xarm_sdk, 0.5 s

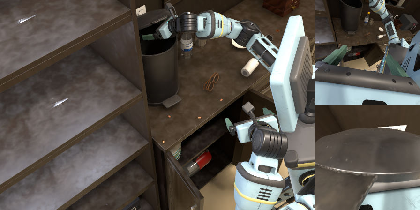R 650 -484 787, 78 -41 -47, -46 -89 0, 110. L 294 86 901, 15 -84 -53, -96 -26 14, 110. Camera 458 813 1812, 10 -64 -76, -99 -8 -6
right.set_servo_cartesian([650.2, -484.5, 786.9, 179.5, -61.8, -27.1])
right.set_gripper_position(849)
left.set_servo_cartesian([294.2, 85.8, 900.8, 165.2, -56.9, -62.2])
left.set_gripper_position(850)

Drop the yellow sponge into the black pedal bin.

right.set_servo_cartesian([600.3, -423.7, 780.8, 179.8, -66.0, -26.6])
left.set_servo_cartesian([294.3, 85.7, 900.7, 165.2, -56.9, -62.2])
